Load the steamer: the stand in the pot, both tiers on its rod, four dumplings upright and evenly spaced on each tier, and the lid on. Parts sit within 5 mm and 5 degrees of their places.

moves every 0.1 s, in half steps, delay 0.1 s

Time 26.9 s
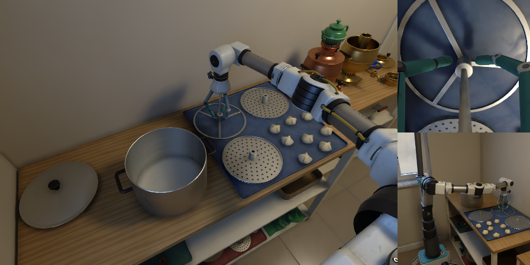C546 R518688458500600500600500502040t500474700i523513700m477513700e581612394

Rt500505500i495497500m505497500
Rt500505500i495497500m505497500
Rt500505500i495497500m505497500
Rt500505500i499499500m501499500
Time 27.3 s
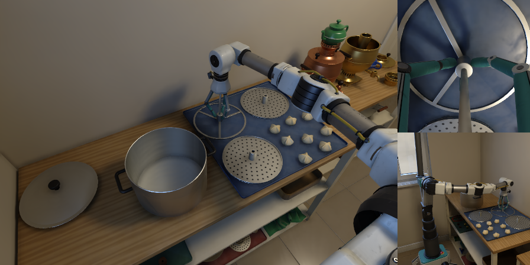C546 R518688458500600500600500502026t500481700i517510700m483510700e581612394

Rt500501500i498498499m503498499
Rt500506498i491495497m509494497
Rt500511496i484491494m516491494
R500492497t500514495i481489492m520489492
R500474497
R499446496
R498412491
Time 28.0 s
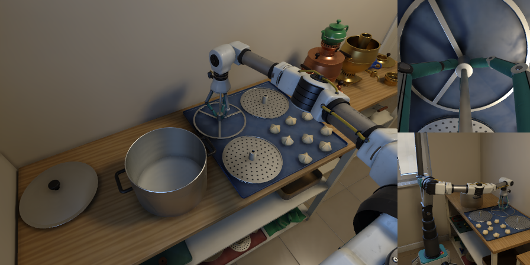C546 R518687458500600500600500502022t500483699i515509699m485510700e581612394

R494384484
R486372470
R477366456
R470370446
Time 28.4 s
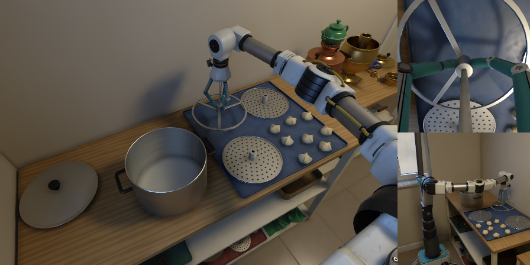C546 R517670456500600501600500502022t500483699i515509699m485510700e583605395

R466372439
R461376433
R455382424
R449394414i481490493
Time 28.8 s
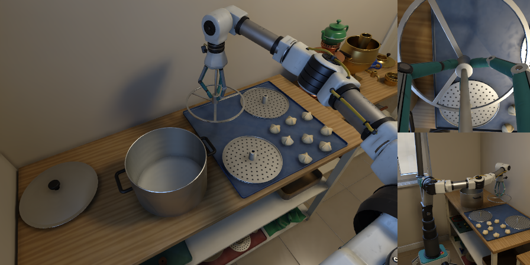C546 R510648446500600501600500502022t500483699i515509699m485510700e582594395

R444408403
R438426394e469466490
R434444387e471462489
R431460379e469460487
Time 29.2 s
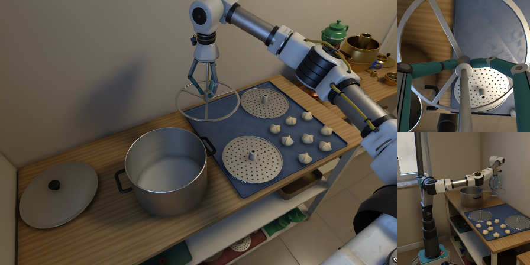C546 R502637433500600501600500502022t500483699i515509699m484510700e579590394

R429474378e465462486
R429482375e461474484
R427484375e457472480
R427486375e450472478
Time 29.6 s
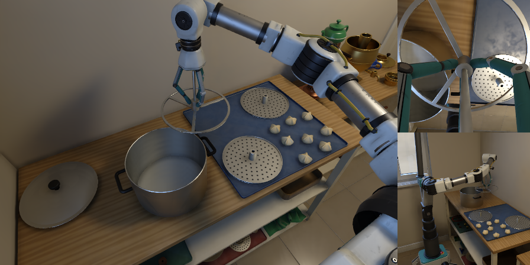C546 R491633414500600501600500502022t500483699i515509699m484510700e575584392

R427484375
R428488376
R428486376
R431486379
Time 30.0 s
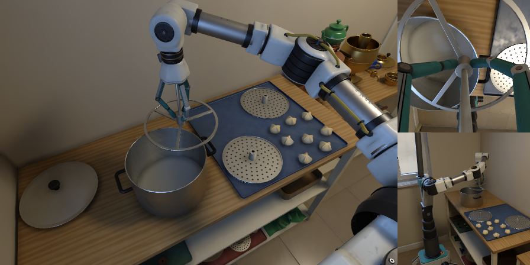C546 R477631392500600501600500502022t500483699i515509699m484510700e564580386

R435486384
R445488404
R458490427
R475494455
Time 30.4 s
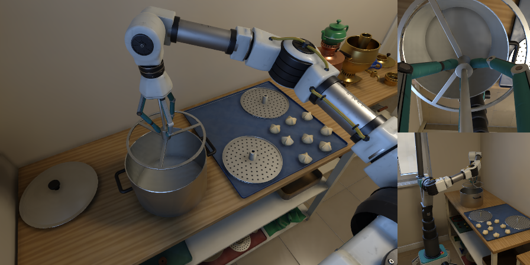C546 R469629377500600501600500502022t500483699i515509699m484510700e556578382

R488496475
hold
hold
R499496496
hold
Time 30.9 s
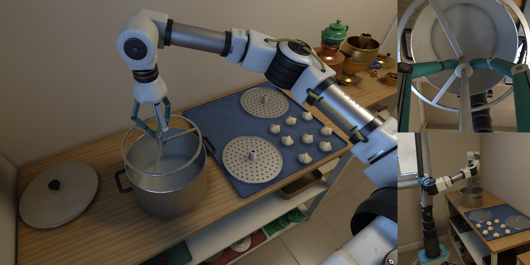C546 R467629374500600500600500502022t500483699i515509699m484510700e553578380

R499500496
R500520497499500499500
R503546497
R503576497499498499500
R501596499
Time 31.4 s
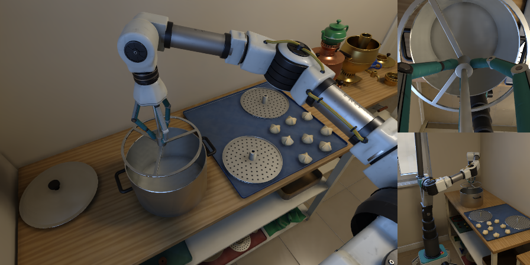C546 R467632373501600500600499502022t500483699i515509699m484510700e553580380

R501610499
R500614497
R500616497
R502618496501498499500
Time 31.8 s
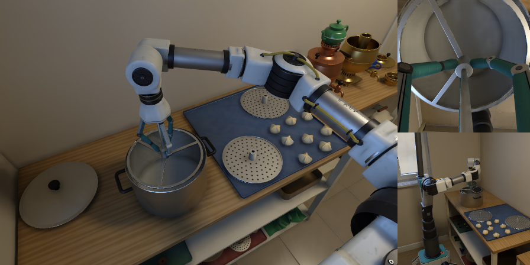C546 R467651374501600500600499503022t500483699i515509699m484510700e554591383

R502618496
R500616497
R500614497
R500608497
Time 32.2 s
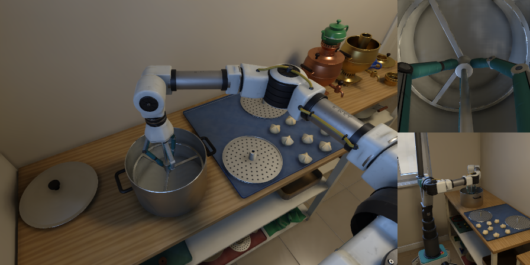C546 R467668374502600500600498503022t500483699i515509699m484510700e555598384

R500590497
R499568496t500512496i481491493m520490492
R500548497500500500500
R500538497t500509497i486493495m515492495
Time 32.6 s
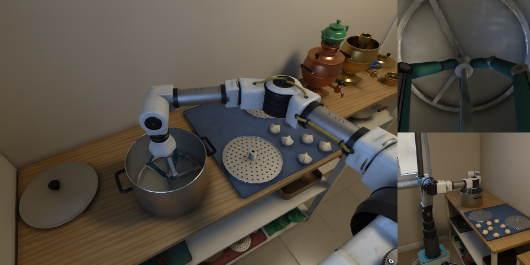C546 R467683374502600500600498504022t500483699i515510699m484510700e555606384

R500522497t500503499i495497498m505497498
Rt500499500i501500500m499500500
Rt500499500i501500500
Rt500498500i501501500m499501500
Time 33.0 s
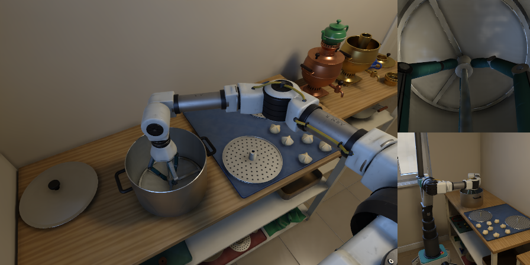C546 R467688374502600500600498504025t500482699i516510700m483510700e554609384

Rt500498500i502501500m498501500
Rt500495500i505503500m495503500
Rt500492500i507503500m493504500
hold
Rt500496500m497501499
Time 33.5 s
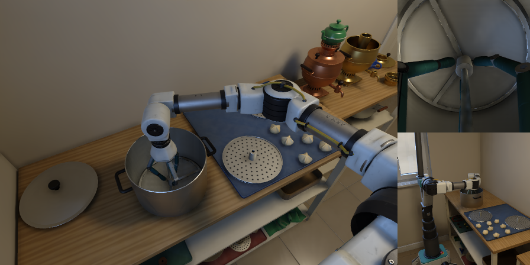C546 R467688374502600500600498504038t500476699i522513700m478513700e554609384

hold
hold
hold
R500476497
R500448497
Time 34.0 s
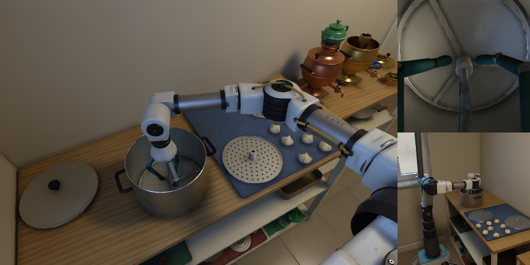C546 R467688374502600500600498504044t500472699i525514700m475515699e554609384

R500410497
R500384497
R499366499
R500358497
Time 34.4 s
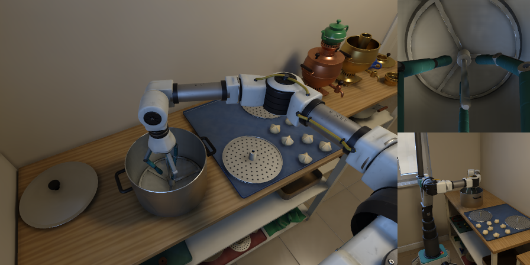C546 R467675374501600500600499504044t500472699i525514700m475515699e555603384

R507356499501500501500
R518360499504500504500t500499500i501501499
R549384507514500512500
R583414514523500522500i501500500
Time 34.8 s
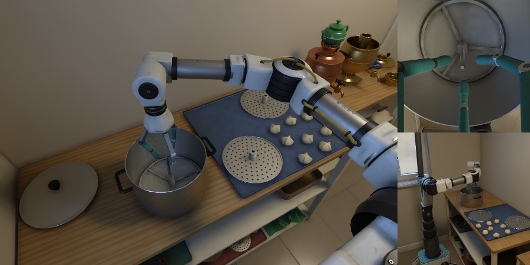C546 R468653374500600501600500503045t500471699i525515699m475514699e556592384

R610450519530500530500
R624476523532500533500
R629492523534500534500
R632502523534500534500
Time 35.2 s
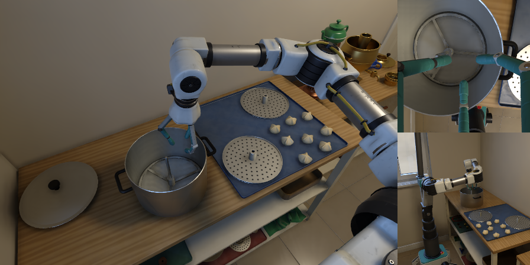C546 R484645379484597517599516505046t500471699i526514699m475514699e576585392

R635510523533500530500
R636520525530502527500
R636530528525502521500
R635538529521502514500
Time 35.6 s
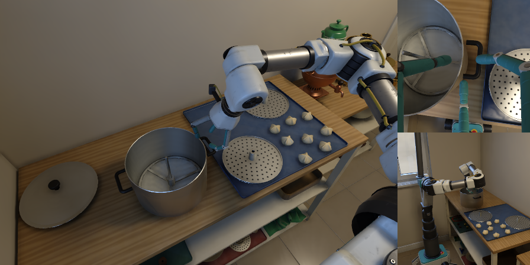C546 R505646385468588534595532508046t500471699i526514699m475514699e605587397

R632548529
R626556528507502499500e649536464
R619566530499502490500e632534461
R610572529495504483500e609528463
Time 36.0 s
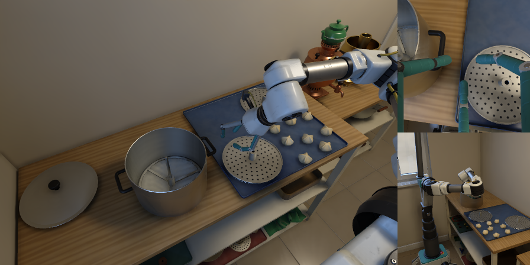C546 R525654391464584541593535510046t500471699i526514699m475514699e631593394

R603580527490504477500
R594580526487504474500
R577568522487504477500
R559552517488502481500
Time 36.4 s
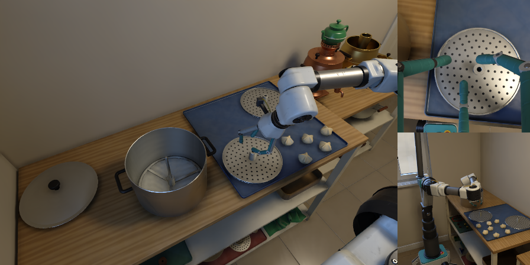C546 R542667395475590537597524506046t500471699i526514699m475515699e645597389

R534530510
hold
R506504497
hold
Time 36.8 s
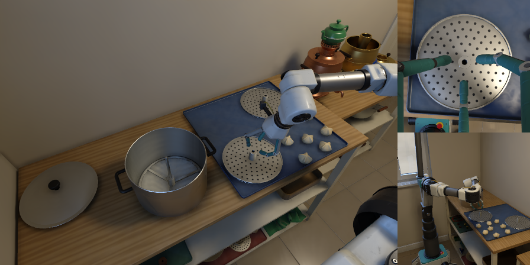C546 R549672397481592533598519505046t500471699i526514699m475514699e650599387

R500498497
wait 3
R496502501493500495500t500502500i497498500m502498500
R494508505486500491500t500507499i491495498m508495498
R491516511477500486500t500502500i497499500m503499500
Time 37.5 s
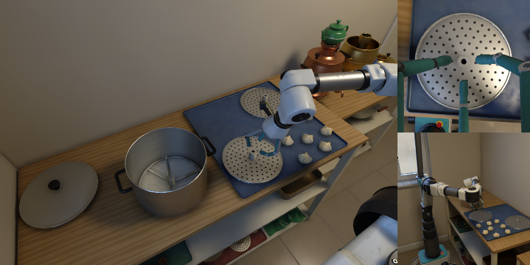C546 R549673397482593532598517505042t500472699i524513699m476513699e649600387

R489522515470500482500t500498501i503502501m497502501
R488528519463500480500t500496501i505503501
R486534518461500478500
R488542516467500481500
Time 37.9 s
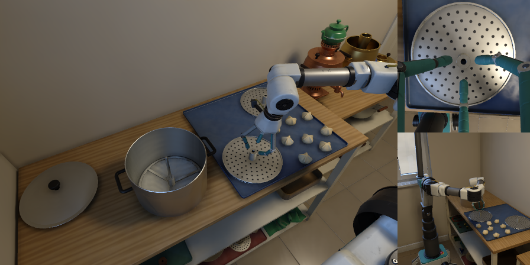C546 R548677399492598515600508502043t500472700i524514700m476514699e643601390

R491546511474500486500e457518515
R495548507483500491500e476516509
R497544503
R497530500
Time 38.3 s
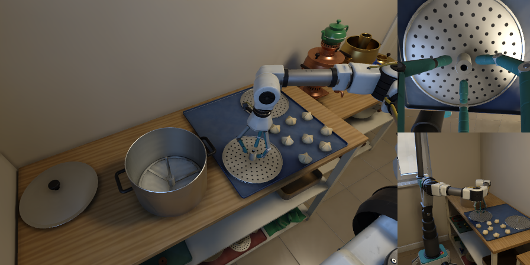C546 R547685400500600501600500502044t500472700i525514700m475514700e636603392

R499516499
hold
hold
hold
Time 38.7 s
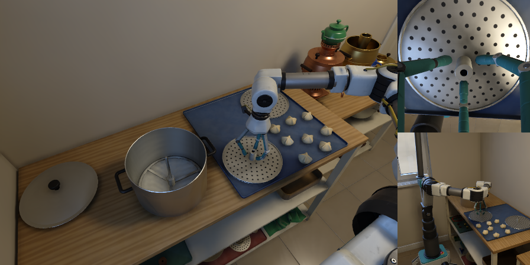C546 R547688400500600500600500502044t500472700i525514700m475514700e635605393

hold
Rt500506500i496498500m504497500
hold
Rt500506500i496498500m504498500
Rt500505500i496497500m505498500
Rt500505500i496497500m504498500
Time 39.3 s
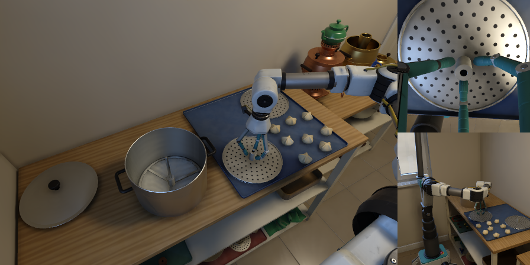C546 R547688400500600500600500502033t500479700i520512699m480511700e635605393

Rt500505500i496498500m504497500
Rt500506500i496498500m504497500
Rt500501500i496498500m500500499
Rt500504499i497498499m504497499
Rt500509497i490494496m511493496
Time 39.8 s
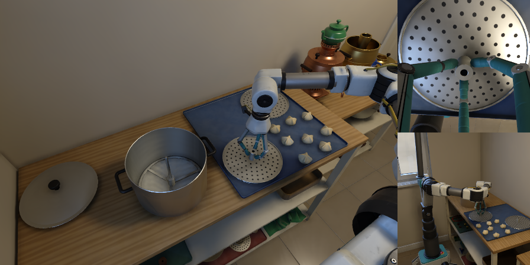C546 R547688400500600500600500502025t500483700i516509700m482510700e635605393

Rt500511496i488493495m514491495
Rt500511496
R499484496
R499462496i489493496
R497428497
R497396497
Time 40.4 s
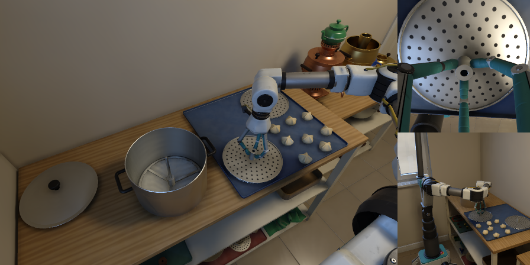C546 R547687400500600500600500502022t500484699i515509699m484510699e635604393

R493372495t500511496i487491495m514490495
R488360492t500513496i486490494m516489494
R479356489t500514495i484489493m518488493e474442504
R469356487e467440506
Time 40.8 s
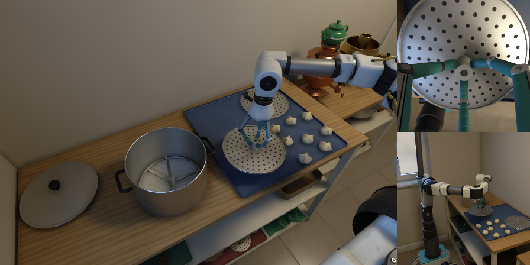C546 R546669400500600500600500502022t500484699i515509699m484510699e635598393

R458360484e453440508
R442370477e436440510
R419392471499498499500
R396420463
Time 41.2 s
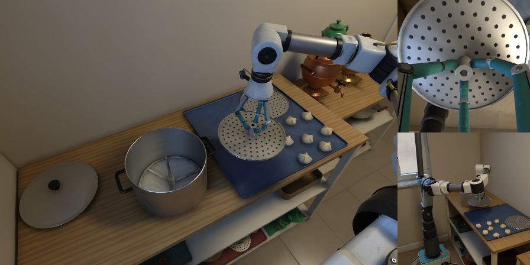C546 R541647398500600500600500502021t500484699i515509699m484510699e628588394

R379452456
R371478453
R365494450
R364504451
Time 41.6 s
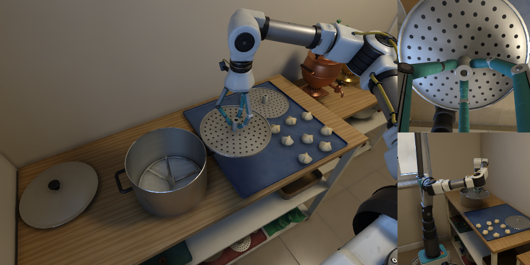C546 R523638393501600499600499503021t500484699i515509699m484510699e609582396

R364508451
R364510451
R364510451
R364510451
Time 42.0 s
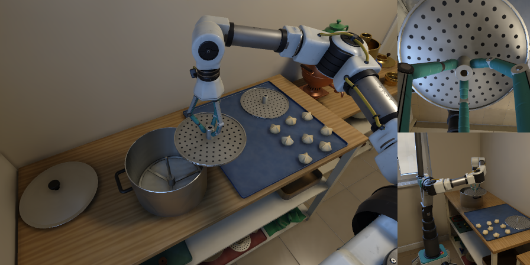C546 R501639385501600499600499503021t500484699i515509699m484510699e588582394

R366508451
R369508451
R385506456
R408506465
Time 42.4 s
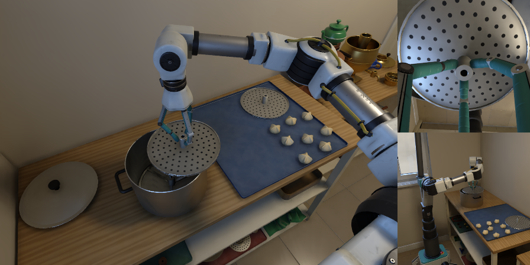C546 R480641378501600499600499503021t500484699i515509699m484510699e567582388

R437502476
R465500486
Ri485488494m517487493
hold
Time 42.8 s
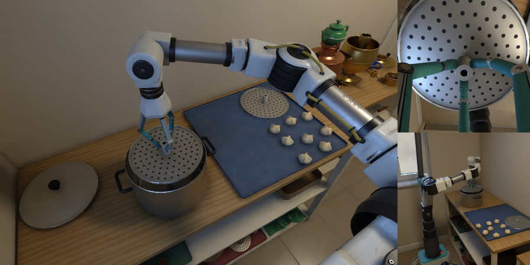C546 R468642374501600499600499503021t500484699i515509699m484510699e555582382

hold
hold
R499510496501500499500
R500524494
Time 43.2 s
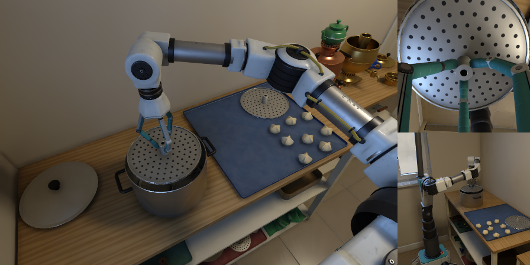C546 R467642374500600499600500503021t500484699i515508699m484509699e555582382

R500532494
R500530497
R500526497
R500524497
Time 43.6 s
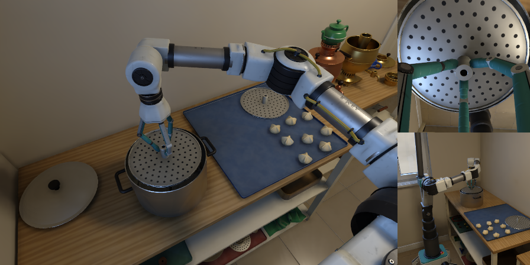C546 R467647374501600500600499503021t500484699i515508699m484509699e555584382

hold
hold
R500500497
hold
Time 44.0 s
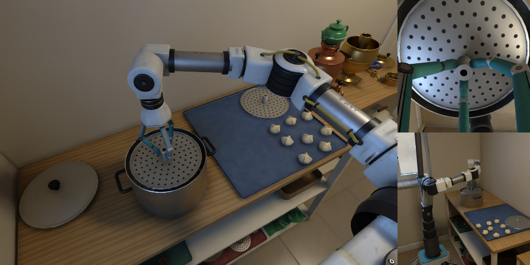C546 R467650374501600500600499503021t500484699i515508699m484509699e555586383

hold
hold
R499518496
R499542496
